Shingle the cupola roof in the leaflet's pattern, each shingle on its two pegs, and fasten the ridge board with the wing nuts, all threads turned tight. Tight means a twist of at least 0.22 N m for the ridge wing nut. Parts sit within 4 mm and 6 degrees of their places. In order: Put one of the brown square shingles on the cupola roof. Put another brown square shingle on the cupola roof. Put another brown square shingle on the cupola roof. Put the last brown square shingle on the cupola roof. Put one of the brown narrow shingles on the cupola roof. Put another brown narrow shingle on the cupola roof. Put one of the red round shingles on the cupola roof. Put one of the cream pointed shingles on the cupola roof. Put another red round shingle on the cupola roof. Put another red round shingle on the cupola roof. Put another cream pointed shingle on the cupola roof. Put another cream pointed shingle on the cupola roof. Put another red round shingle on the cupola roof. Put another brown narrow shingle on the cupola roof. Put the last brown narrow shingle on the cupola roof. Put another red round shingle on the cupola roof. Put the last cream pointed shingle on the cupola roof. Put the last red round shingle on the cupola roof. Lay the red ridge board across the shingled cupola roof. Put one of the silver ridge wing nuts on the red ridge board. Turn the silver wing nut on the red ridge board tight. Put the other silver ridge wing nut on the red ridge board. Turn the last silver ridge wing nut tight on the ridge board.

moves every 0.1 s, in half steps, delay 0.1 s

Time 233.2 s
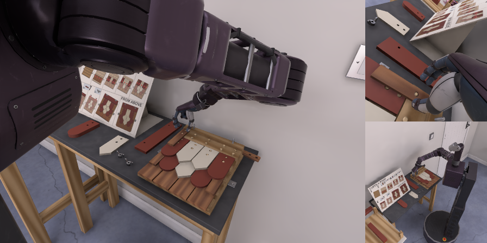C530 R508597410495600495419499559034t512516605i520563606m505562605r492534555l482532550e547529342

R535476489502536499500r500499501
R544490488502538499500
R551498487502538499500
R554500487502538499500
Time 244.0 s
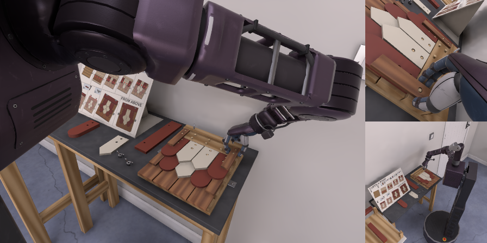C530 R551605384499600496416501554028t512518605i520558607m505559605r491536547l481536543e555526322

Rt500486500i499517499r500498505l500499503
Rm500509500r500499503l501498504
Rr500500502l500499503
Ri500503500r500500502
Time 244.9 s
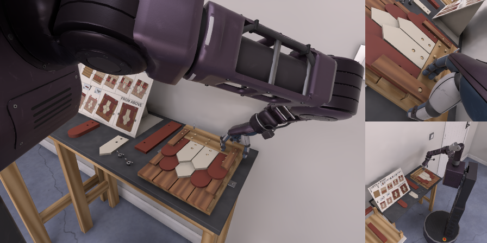C530 R551604384499600496416501554061t512502605i520575605m505576605r492533554l482533550e555525322

R472472507i500502500
R448480512i500499500
R420490519i500498500
R398496526e498498517
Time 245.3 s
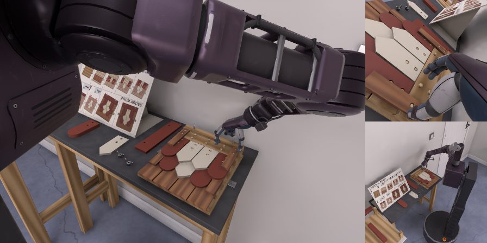C530 R543599386499600496416502554062t512502605i520578605m505576605r492533556l482533550e556523321

R389498528503500500500e496500527
R387498529
R385498529
R386498528
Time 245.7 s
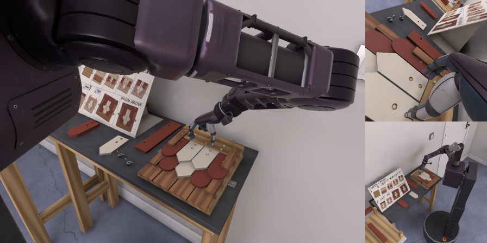C530 R521599392499600497416501554062t512502605i520577605m505576605r492533556l482533550e555523325

R386500528
R387498529
R385498529502500499500e469512566
R386498528e465512567
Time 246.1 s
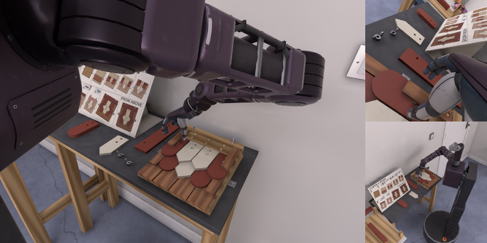C530 R498599398499600497416501554062t512502605i520577605m505576605r492533556l482533550e550526336

R386498528503500500500e457516568
R388500527
R389500528
R389498528503500500500
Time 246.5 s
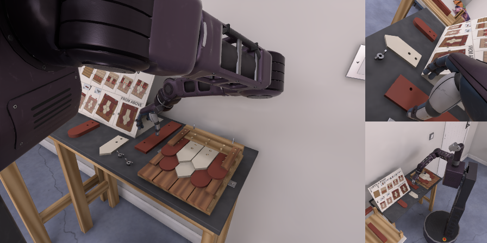C530 R474599404499600498416501554062t512502605i520577605m505576605r492533556l482533550e542530351

R388498527
R386498528
R389500528502500499500
R387498529e414516552
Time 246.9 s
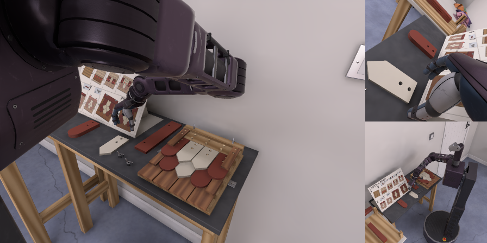C530 R451599410499600499416500554062t512502605i520577605m505576605r492533556l482533550e527536363

R386498528e408512549
R386500528e402512541
R388502527503500500500e398512533
R389514525
